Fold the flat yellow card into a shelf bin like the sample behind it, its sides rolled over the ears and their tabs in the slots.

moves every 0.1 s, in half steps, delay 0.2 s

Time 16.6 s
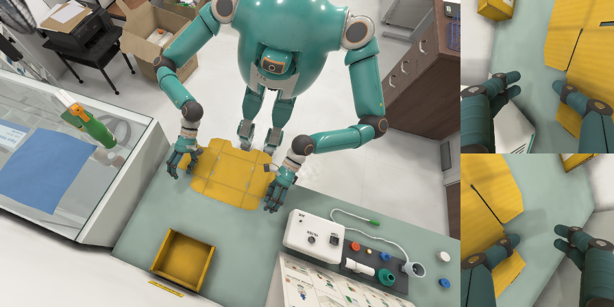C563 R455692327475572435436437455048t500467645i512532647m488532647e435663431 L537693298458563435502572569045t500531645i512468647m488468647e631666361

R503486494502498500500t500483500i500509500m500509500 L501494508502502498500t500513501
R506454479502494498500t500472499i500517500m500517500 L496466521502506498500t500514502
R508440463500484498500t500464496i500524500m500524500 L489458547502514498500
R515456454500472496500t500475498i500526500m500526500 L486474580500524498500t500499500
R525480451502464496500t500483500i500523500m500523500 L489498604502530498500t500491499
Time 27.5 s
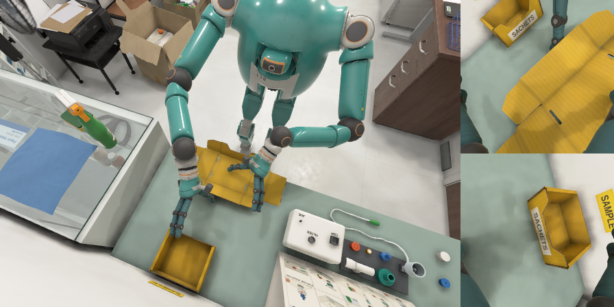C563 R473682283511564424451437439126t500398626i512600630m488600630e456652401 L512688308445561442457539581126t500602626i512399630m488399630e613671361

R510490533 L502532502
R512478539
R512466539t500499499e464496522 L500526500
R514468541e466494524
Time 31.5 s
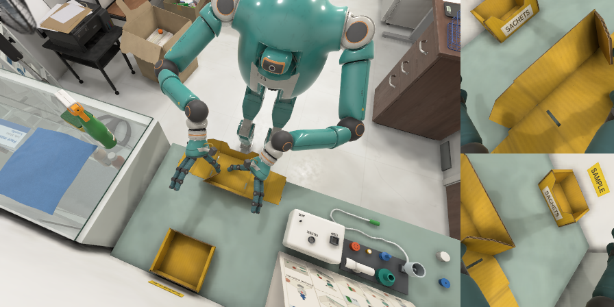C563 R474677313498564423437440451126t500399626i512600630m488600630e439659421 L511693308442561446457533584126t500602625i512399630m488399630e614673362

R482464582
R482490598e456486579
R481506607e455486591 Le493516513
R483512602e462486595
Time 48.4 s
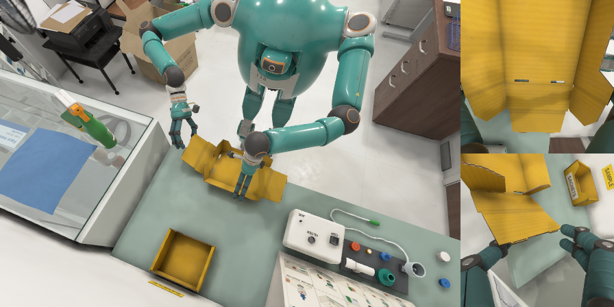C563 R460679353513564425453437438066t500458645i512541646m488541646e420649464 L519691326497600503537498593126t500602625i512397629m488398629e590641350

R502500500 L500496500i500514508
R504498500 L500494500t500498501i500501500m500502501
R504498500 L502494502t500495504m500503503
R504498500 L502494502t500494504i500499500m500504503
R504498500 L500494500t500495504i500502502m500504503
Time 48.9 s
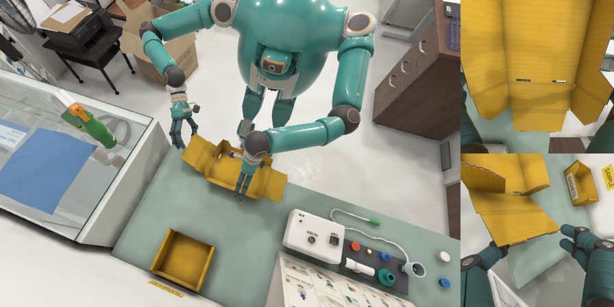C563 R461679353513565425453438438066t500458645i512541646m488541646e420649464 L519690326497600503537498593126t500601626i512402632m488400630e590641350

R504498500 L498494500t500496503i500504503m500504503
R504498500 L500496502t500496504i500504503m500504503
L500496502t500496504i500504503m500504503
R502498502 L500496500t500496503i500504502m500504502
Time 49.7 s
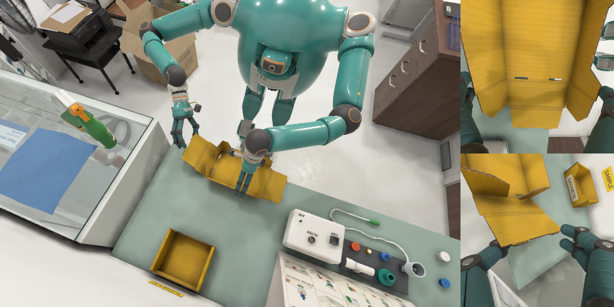C563 R462679353513564425453437438066t500458645i512541646m488541646e420649463 L519688326497600503537498593126t500592634i512407635m488407635e590640350

Lt500490506i500510505m500510504
Lt500490505i500510505m500509504
Lt500491504i500509504m500507503
Lt500493504i500508504m500506503
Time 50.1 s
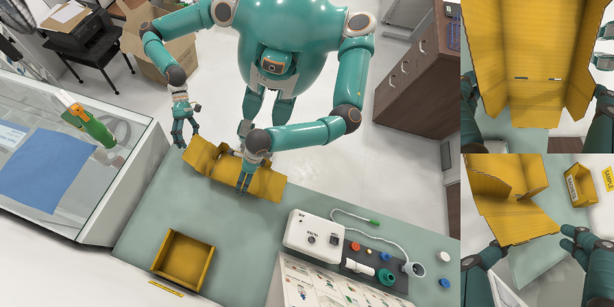C563 R462679353513564425453437438066t500458645i512541646m488541646e421649463 L519688326497600503537498593126t500584639i512416640m488416639e590640350

Lt500493503i500508503m500506503
Lt500494503i500507503m500507504
R502498498 L500502500502500504500t500484507i500517508m500517508
R504494498 L502502500505500514500t500485507m500517508
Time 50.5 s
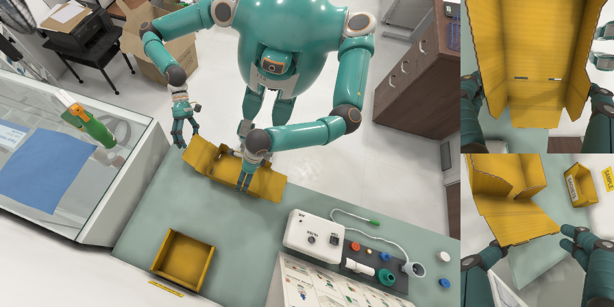C563 R462679353513564425453437438066t500458645i512541646m488541646e420649463 L519688326497600503537498593126t500577642i512423643m488422643e590640350

R506492495 L504502500506502521500t500486506i500513506m500516506
R506492495 L506502499508502523500t500487505i500511504m500514505
R506494495 L504504500508500523500t500485504i500512503m500516504
R506494497 L504506502508500523500
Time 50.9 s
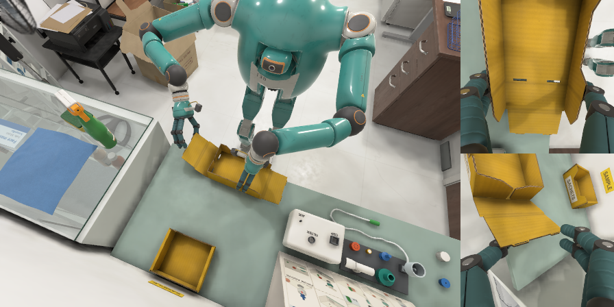C563 R463677352513564425453437438066t500458645i512541646m488541646e421649462 L519688326487599507538499592125t500572646i512431648m488431648e594642349

R506494497 L504506502508500523500m500517504
R502496498 L504508502508500523500
L504508500506502521500
L504508500506502517500i500510502m500519504e523528508
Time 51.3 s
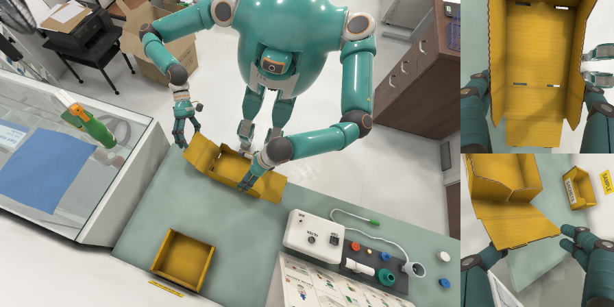C563 R464676352514564425453437438066t500457645i512541646m488541646e421649461 L520688326471595513538499592124t500572646i512432648m488431648e602646349

L504508500503500510500e515522506
L502510500
L502510500500500502500
hold
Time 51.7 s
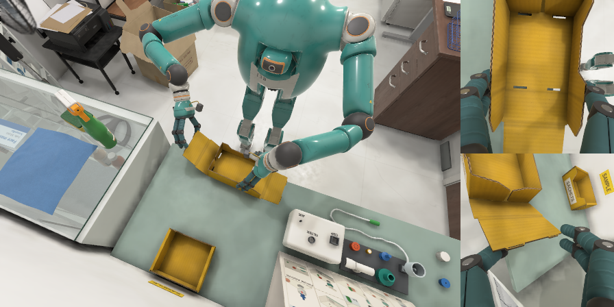C563 R464676352514564425453438438066t500457645i512541646m488541646e421649461 L520688326462591516539500592124t500573646i512432648m488432648e606650350

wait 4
R500498498 Lt500485504i500508502
hold
hold
R500500498500502498500
R498496496501514490500
R495494494504526483500 L502512502
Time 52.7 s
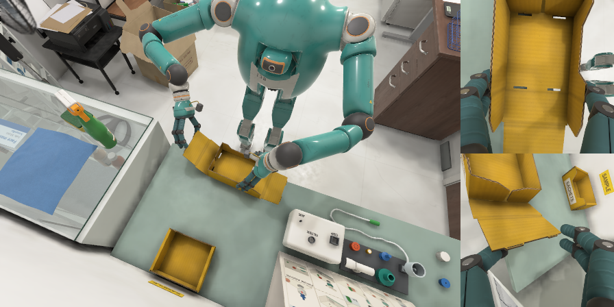C563 R464676352513564425453438438066t500457645i512541646m488541646e421649461 L520688326461591517539500592124t500573645i512432648m488432648e607651350

R497494492506530479500 L502514500
R497494492506532477500 L502516500
R495496492506532477500
R497496492504532477500e510518481
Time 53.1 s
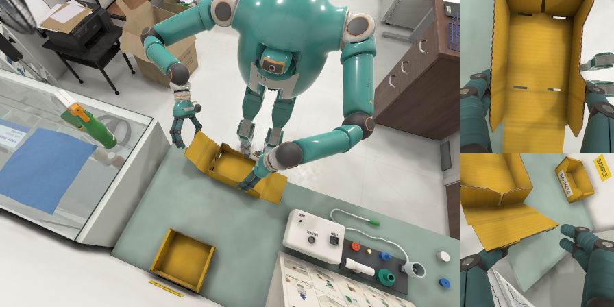C563 R463675351509565424437445445066t500457645i512541646m488541646e422653459 L520688326461591517539500592124t500573645i512432648m488432648e607651350

R499496492504532477500
R501496494504532477500
R503496494504532477500 Li500507502
R505498493502532478500
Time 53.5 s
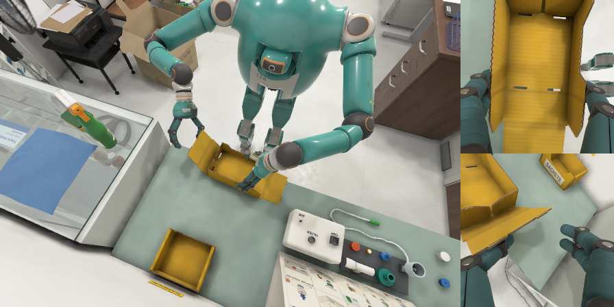C563 R462674350502566425418459461066t500457645i512541646m488541646e424657455 L520688326461591517539500592124t500573645i512432648m488432648e607651350

R507498493502530478500
R507498491501530476500t500501500
R509500491499532476500
R509502493499532476500
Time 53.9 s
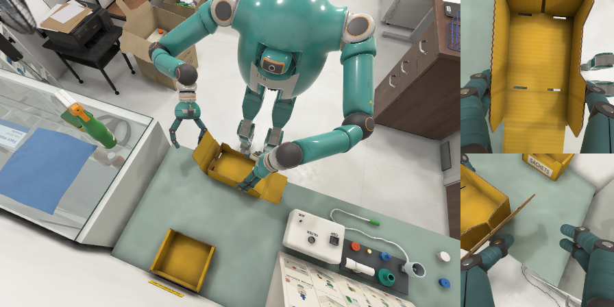C563 R463674349496567426405474482066t500457645i512541646m488541646e428663450 L520688326461591516539500592124t500573645i512432648m488432648e607651350

R512500495501532476500
R511500493501532476500e523518471
R513502493502530478500 Li500506502
R515504492502530478500t500499501
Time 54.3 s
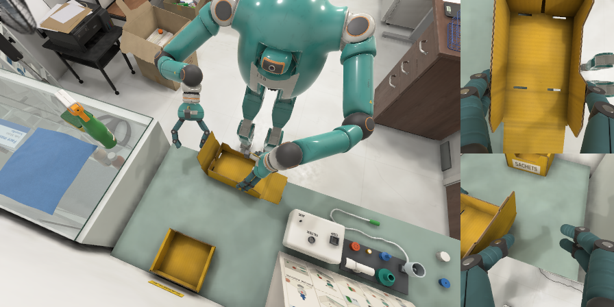C563 R465674348491568428400493505065t500458645i512541646m488541646e433669445 L520688326461591516539500592124t500573645i512432648m488432648e607651350

R515506492499532476500
R515506492497532476500
R517508492496530476500
R519508492496530476500
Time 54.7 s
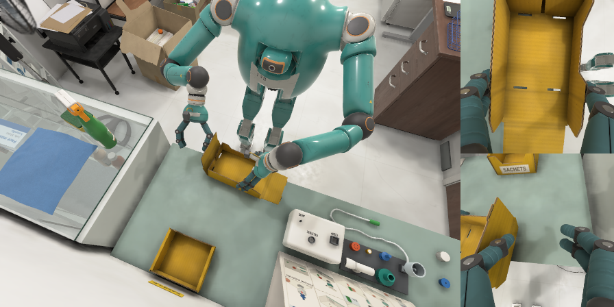C563 R468674346487570430404510528066t500458646i512541646m488541646e439674439 L520688326461591516539500592124t500573645i512432648m488432648e607651350

R519510492496530476500t500500499
R519510492496530476500e537522484 Li500505501
R521512492496532476500e545528485
R523510492496532476500e569540483
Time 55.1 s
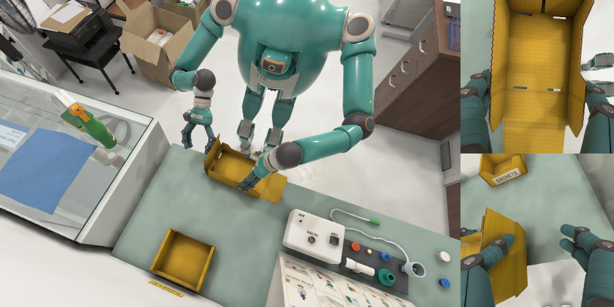C563 R472676345484570430416528547066t500458646i512541646m488541646e447680435 L520688326461591516539500592124t500573645i512432648m488432648e607651350

R525512491496530478500e583546483
R529510489496528480500t500498500e585540483
R536510482497520486500e580528480
R544510475497512494500e576520478
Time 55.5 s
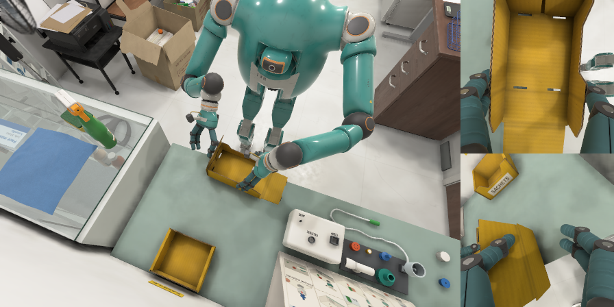C563 R477678343481571432436543563065t500459645i512541646m488541646e461688431 L520688326461591517539500592124t500573645i512432648m488432648e607651351

R543514473500504502500t500495500e564514481
R534518478503498508500e549508489
R519512488t500495501e528504495
R506506495502498504500e510502499
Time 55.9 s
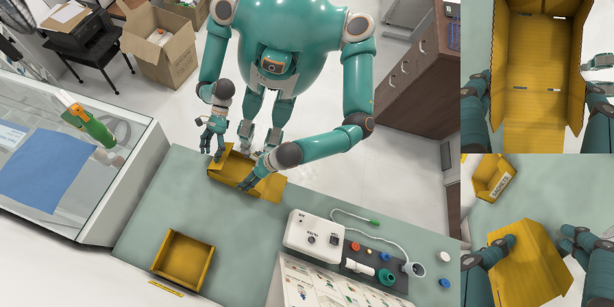C563 R485681339478570433446548569064t500460645i512541646m488541646e476693427 L520688326461591516539500592124t500573645i512432648m488432648e607651350

hold
hold
Rt500501500 L502508504t500489504i500504501m500514504
R498504498500498502500 L501502506t500496501i500501500m500505501
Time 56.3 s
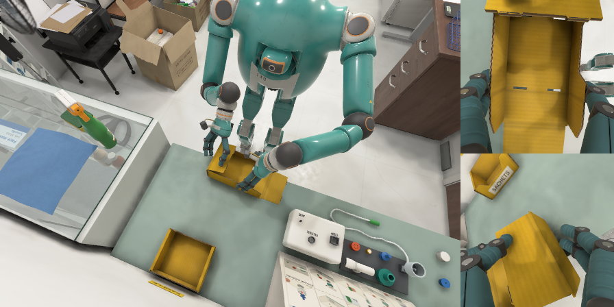C563 R487682338476571433443546569068t500455646i512541646m488541646e480693427 L520688326461591516539500592124t500573645i512432648m488432648e607651351

R496512496503492510500e503504506 Lt500501500i500499500m500499500
R495520494506486519500t500501500e511506509 L500502502t500503500i500498501m500499501
R493524493509482525500t500502500e517508510 Lt500504500i500497500m500498500
R493524491509478529500t500503500e505504508 Lt500504499i500497499m500498500
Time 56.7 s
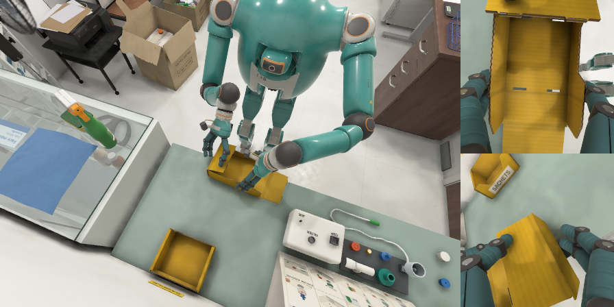C563 R487683338476570433440544567068t500455646i512541646m488541646e480694427 L520688327462591516539500592126t500573645i512430647m488429647e607651350

R495522486509476531500t500503500 Lt500508495i500492496m500493496
R494520485509476529500t500503500 Li500492496m500491495
R496516484509480527500 Lt500504497m500492495
R497512486506484523500t500502500 Li500497498m500497498
